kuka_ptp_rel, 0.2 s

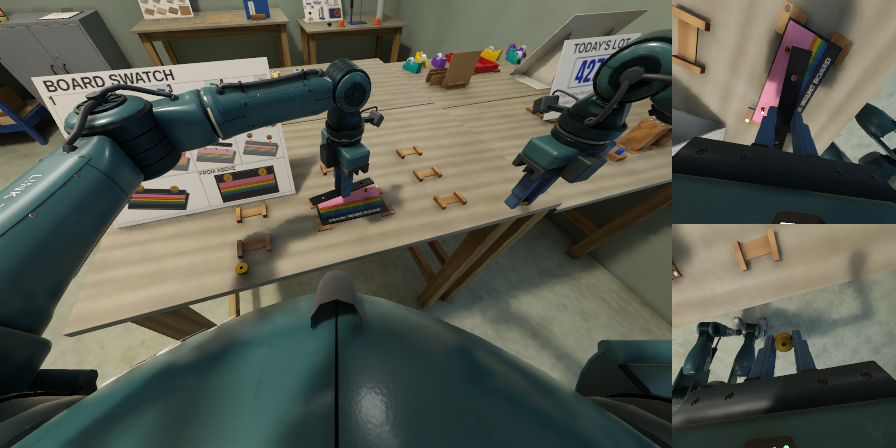R joints 112 72 -104 112 -81 93 -156, 400 -343 121, 0 0 -100, 27 -96 -1, 24. L joints 89 9 -87 77 88 -93 6, 487 -14 69, -1 1 -100, -88 -47 1, 21. Torso joints 376. Base. Head 0 52. Camera 105 0 418, 62 0 -78, 0 -100 0

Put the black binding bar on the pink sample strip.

R: PTP_REL {A1 -0.04, A2 -0.02, A3 -0.02, A4 0.01, A5 -0.03, A6 -0.05, A7 0.02}
R: GRIP(14.8)
L: PTP_REL {A1 -0.90, A2 -3.38, A3 -0.61, A4 -5.06, A5 -1.03, A6 1.08, A7 -9.86}
L: GRIP(11.1)
